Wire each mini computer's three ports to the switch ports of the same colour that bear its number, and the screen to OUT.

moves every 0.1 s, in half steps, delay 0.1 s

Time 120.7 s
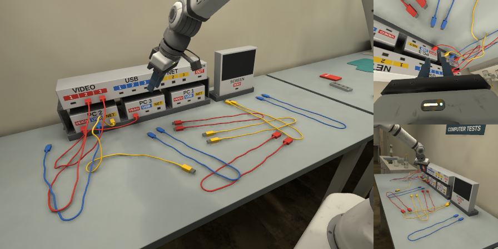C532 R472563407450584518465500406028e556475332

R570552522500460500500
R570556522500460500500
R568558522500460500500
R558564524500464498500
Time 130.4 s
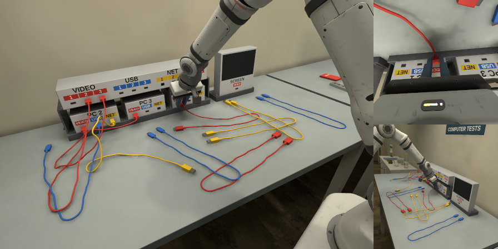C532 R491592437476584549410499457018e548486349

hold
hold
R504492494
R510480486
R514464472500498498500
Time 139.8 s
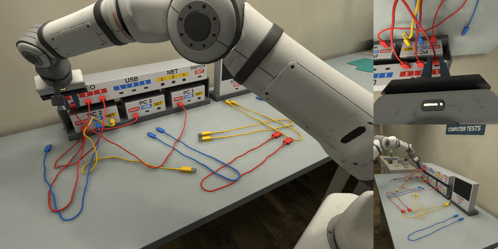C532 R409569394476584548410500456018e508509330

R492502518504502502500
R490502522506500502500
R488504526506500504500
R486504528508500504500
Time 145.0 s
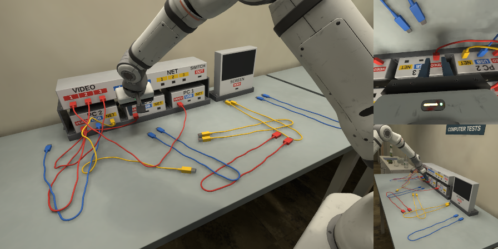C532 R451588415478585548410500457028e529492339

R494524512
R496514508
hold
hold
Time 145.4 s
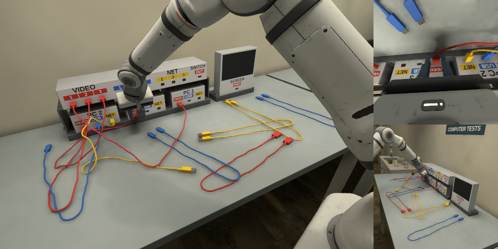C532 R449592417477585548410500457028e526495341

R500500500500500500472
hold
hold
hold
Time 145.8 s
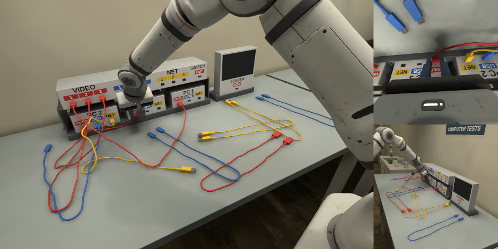C532 R449592418477585548410500457019e526495341

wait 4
R498500506502498502500
R494502512504498504500
R490502518506500504500
R488504524508500504500
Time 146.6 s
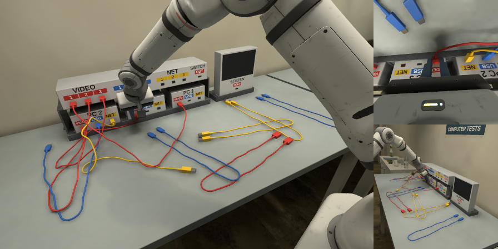C532 R449592418476584548410500457018e526496342

hold
hold
R492502516504500502500
R496500510500500502500
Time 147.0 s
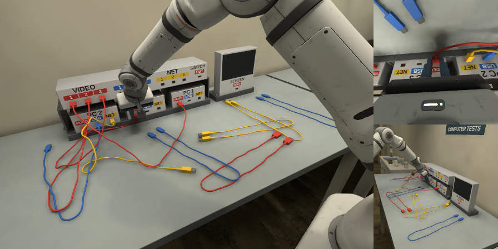C532 R449593418477584550410500457018e526496342

R498498504498500500500
R502498498498500500500
hold
R502498496
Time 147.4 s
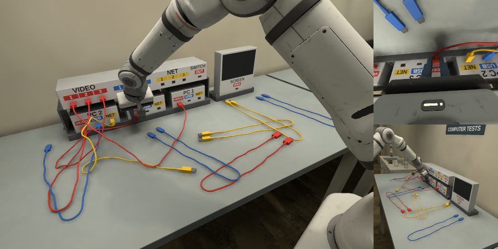C532 R449592418477584548410500457018e526495341

hold
hold
R502498496498500500510
hold
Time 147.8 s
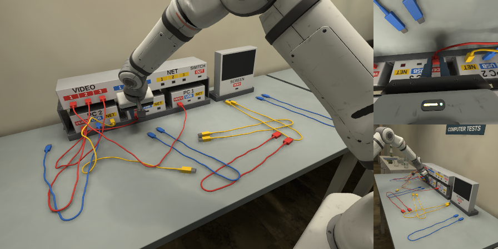C532 R449592418477584549410500457018e526495341

hold
hold
R502494496
R508482486
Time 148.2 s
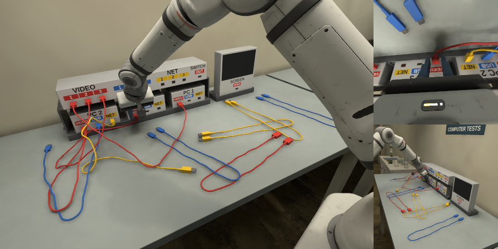C532 R449592417477585548410499457028e527495341

R518466472500498500500
R530456460500494500500
R544454454498486498500
R562462456496478496500
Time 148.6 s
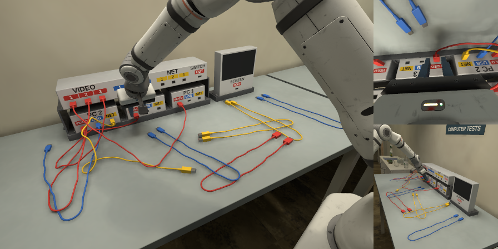C532 R453587413476585547410499455028e531490337

R574474464494470496496
R578490472492464496500
R574506480492464494500
R568522486494464494500
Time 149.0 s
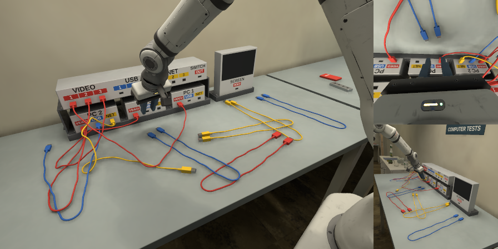C532 R466581404469587539421499439024e544480332

R552532490496470494500
R528536496498482496500
R508530500
R500518502
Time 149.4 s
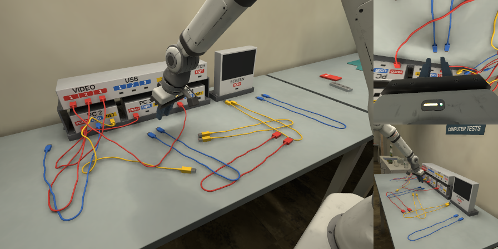C532 R477586402465589530434500425024e549478333

hold
R500500500
hold
hold
hold
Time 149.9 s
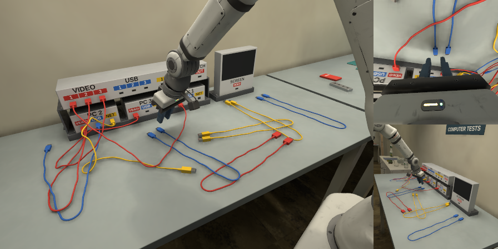C532 R477589402465589530435500424024e548479334

R496508504500502500500
R490520508500504500500
R484534514500506500500
R482540514500508500500
R486540512
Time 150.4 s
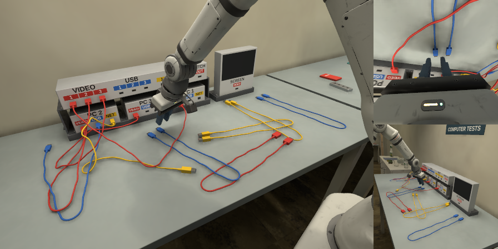C532 R475593404466589531433500426024e545481336

R492536506500504500500
R498530502
R500522500
R500514500
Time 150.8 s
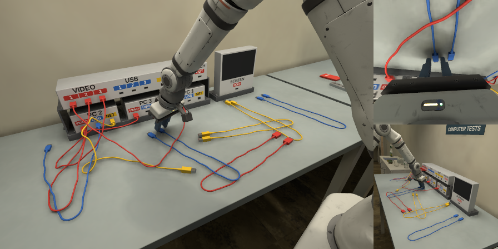C532 R473600406467589532430500428024e541485340

hold
hold
R500498500500500500476
hold
hold
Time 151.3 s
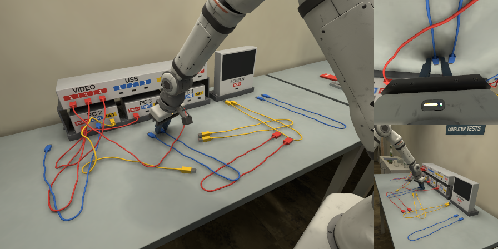C532 R473602406467589532430500428024e540486341

hold
hold
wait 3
R502482500
R508464500500502500500
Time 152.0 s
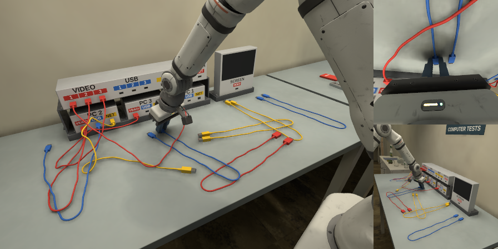C532 R473602406467589531430500428015e540486341

R526446506500506500500
R546444516500512500500
R572452528500518500500
R588464534500522500500
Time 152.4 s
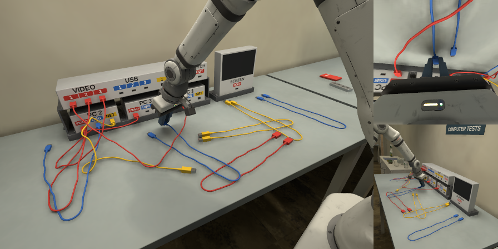C532 R477593407469589533427500431015e546481337

R600474540500526500500
R602476541500526500500
R598482546500526500500
R588490550502524500500
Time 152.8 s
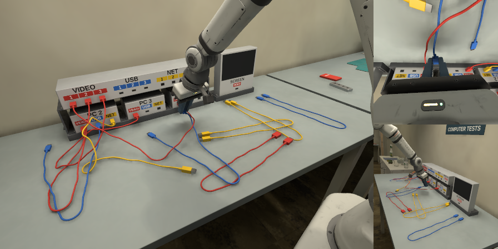C532 R496587414474589538417499444015e556476335

R556508558502520498500
R524524562500512498500
R494532562500506498500
R480530556
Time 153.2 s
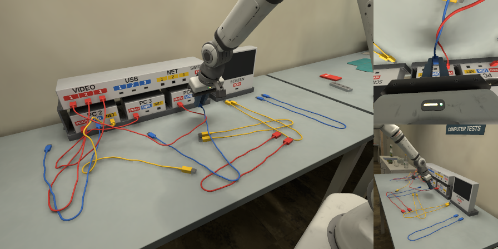C532 R509588425480589541410500456015e559477340

R478520544
R482510536
R490502522
hold
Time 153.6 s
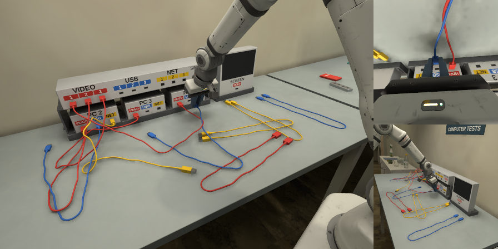C532 R505592435480589541410500457015e554483348

R498500502
R500498500
hold
hold
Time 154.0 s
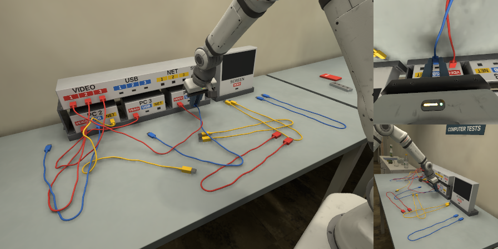C532 R505592436480589541410500457015e554484349

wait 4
R500500500
hold
hold
R496500508
R490502516
R488502520
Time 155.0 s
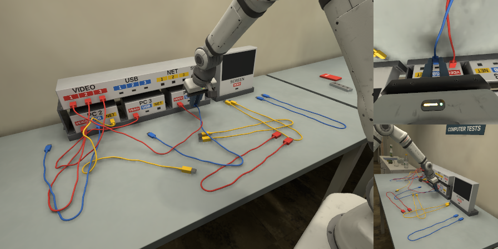C532 R504592436480589542410500457015e554484349

R488500520
R490500518502500502500
R492500518
R492502518504500502500
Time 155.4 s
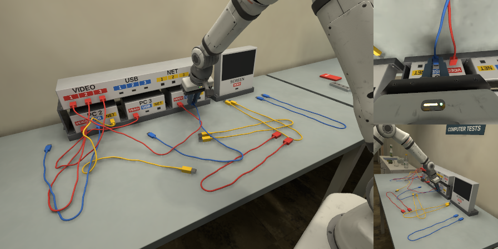C532 R502592440480589542410500457015e552486351

R490504524506500502500
R488506526508500504500
R486506530
R488506524506500504500
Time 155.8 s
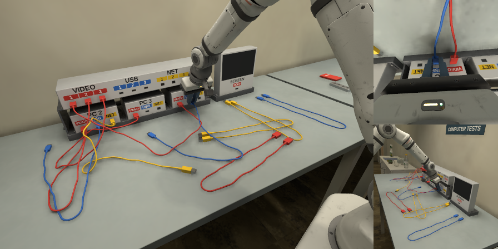C532 R502592442479588543410500457015e552487353

hold
R492504516504500502500
R494502510502500500500
R498502504500500500500
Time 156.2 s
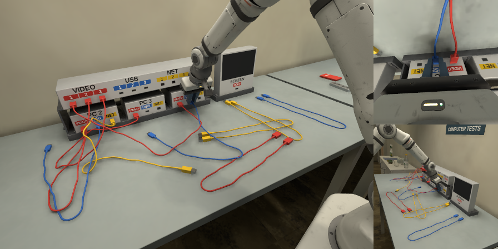C532 R501592442479588543410500457014e552487353

R500500498498500500500
hold
R502500498
hold
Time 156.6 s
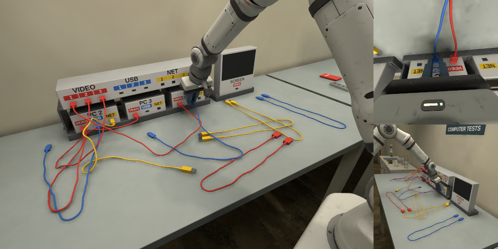C532 R501592442480588542410500457014e552487352

hold
R502500498498500498510
hold
hold
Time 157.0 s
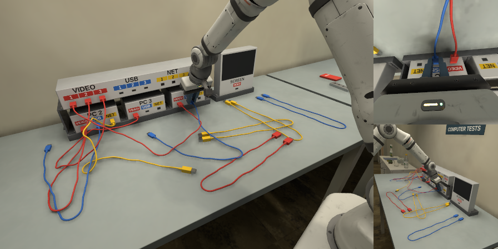C532 R501592442480589542410500457014e552487352

hold
R502492494
R506480486
R508464470500498502500
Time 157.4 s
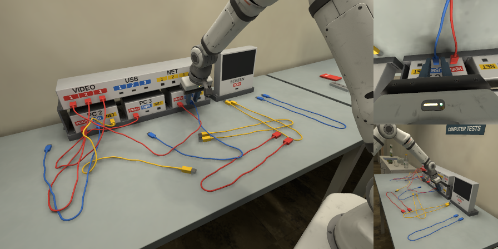C532 R502592442480589541410500457024e552487352

R508452454
R498450438500494500500
R478458426500488500500
R456476420500482500500
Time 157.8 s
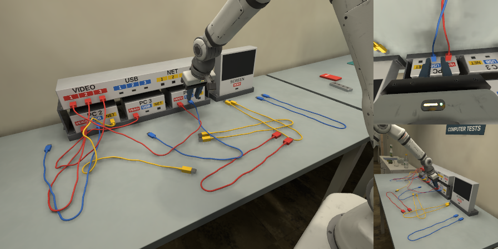C532 R503584433479589541411499455024e556480344

R438492416500478500500
R430500416498478498500
R426502416498478500500
R426502418500476500500
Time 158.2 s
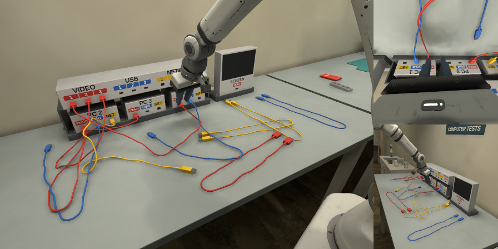C532 R491581417474589538418500443024e555476335

R426504418500476500500
R430512424500478500500
R436524432498480500500
R452532452498484500500
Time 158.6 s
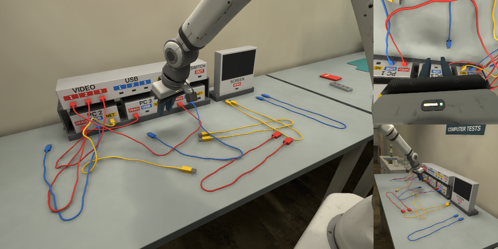C532 R476582401468589533428500431024e550476330

R470536476
R488528494
R496518498
hold
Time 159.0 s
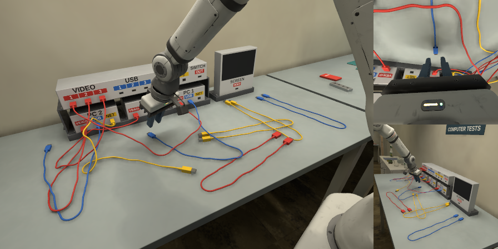C532 R469589395466589530433500426024e545479331

R500500500
hold
hold
R496510504
R490520508500502500500
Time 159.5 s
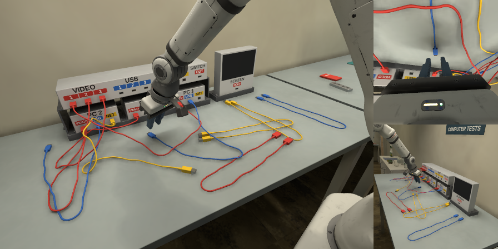C532 R469589395466589530433499426024e545479331

R484534514500504500500
R484538514500506500500
R488540510
R492534506
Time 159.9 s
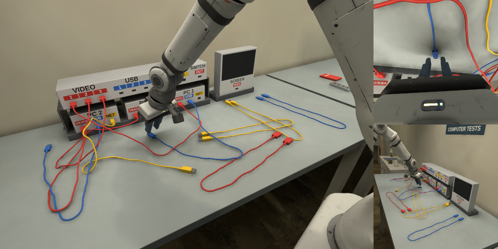C532 R466596397467589531430499428024e540482334

R498530502
R500522500
R502514500
hold
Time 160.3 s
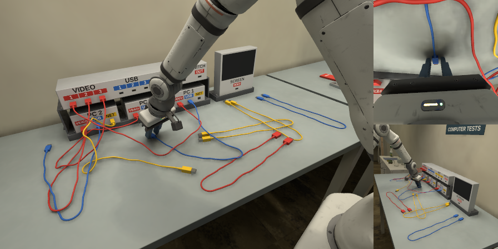C532 R466602398467589531430499428024e537485337

hold
R500498500502500500475
hold
R500500500500500500500
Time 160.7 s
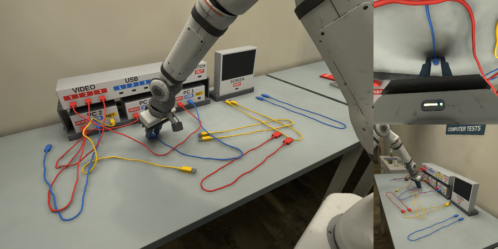C532 R466602398467589532430500428024e537486337

R500500500
hold
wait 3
R500482500
R498462498500502500500
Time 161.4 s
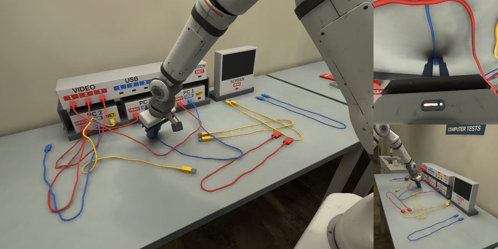C532 R466602398467589532430500428015e537486337

R494436496500506500500
R486420492500512500500
R472406486500522500500
R460400478500530500500
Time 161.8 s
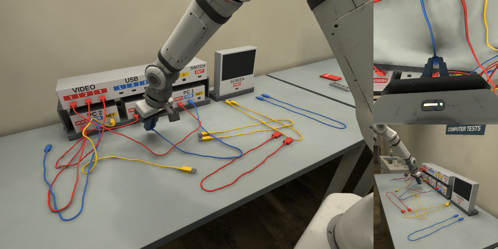C532 R464591397468589533428500431015e540482333

R454400476502536500500
R452406482502536500500
R454436506500528500500
R454470534500518500500
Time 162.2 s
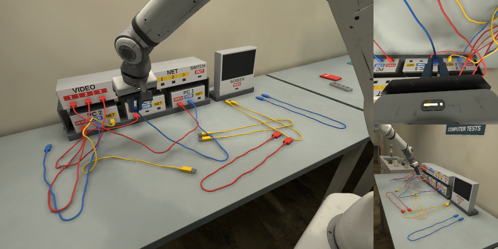C532 R456571393477589540414500449015e540479326

R460498554
R468508556
R476508548500500502500
R482506538
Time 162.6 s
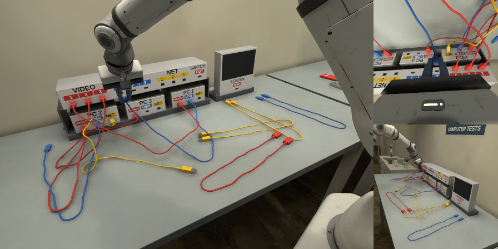C532 R448568402480589541410500457015e533485331

R488500522
R496500510
hold
hold
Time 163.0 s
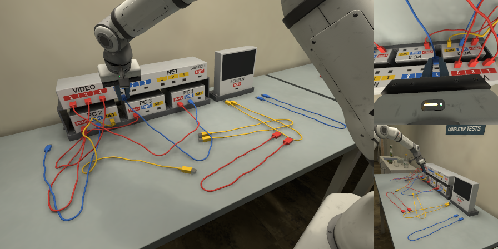C532 R445569407480589541410500457015e531488334

hold
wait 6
R496498510
R492498518
R490498524
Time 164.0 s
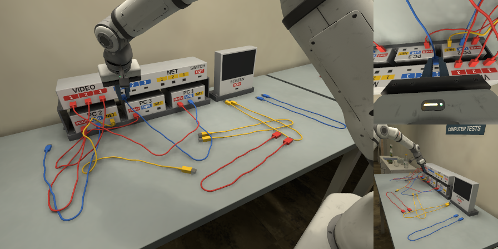C532 R445569408480589541410500457015e530489334

R490500520
R490498518502500500500
R490502518504500502500
R490500518
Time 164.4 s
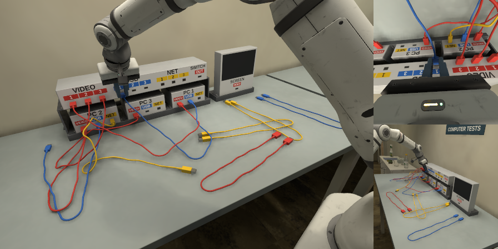C532 R443569412480589542410500457015e528491337

R490502522506500504500
R488504526
R488504526508500504500
R488504524
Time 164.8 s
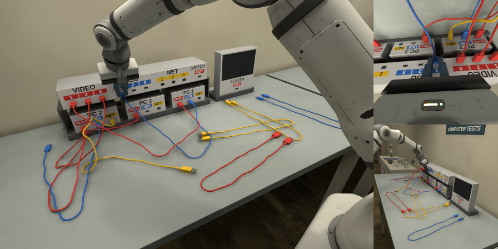C532 R442569414479588543410500457015e527493338

R490504522
R492502518504500504500
R496500512502500502500
R498500504500500500500
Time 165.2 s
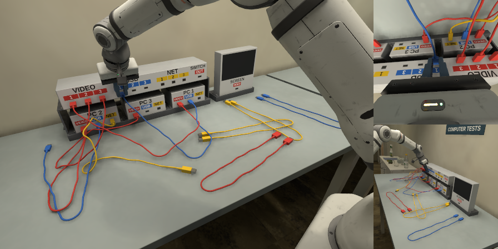C532 R442569414480588543410500457015e527493338

R502498500498500500500
R502498498
hold
hold
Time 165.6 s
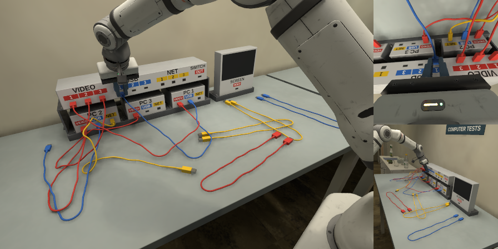C532 R442569414480589542410499457015e527493338

R502498498500500500510
hold
hold
hold
hold
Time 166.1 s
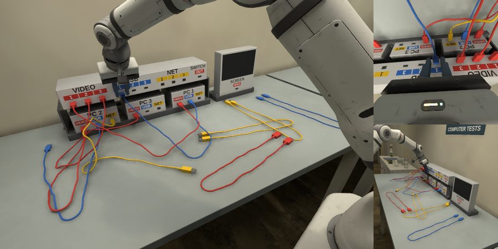C532 R442568414480589542410499457025e528492338

hold
R502492494
R508480486
R518462474500496500500
R532446464502492500500
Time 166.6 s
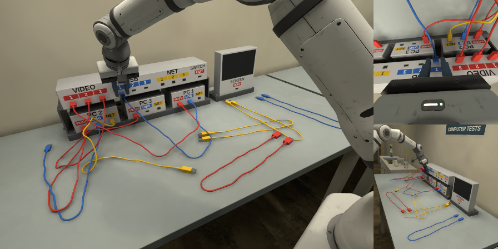C532 R443567413480589542410500457025e528491337

R546454472502484500500
R556480494502472500500
R564508512500464500497
R570522514500460500500
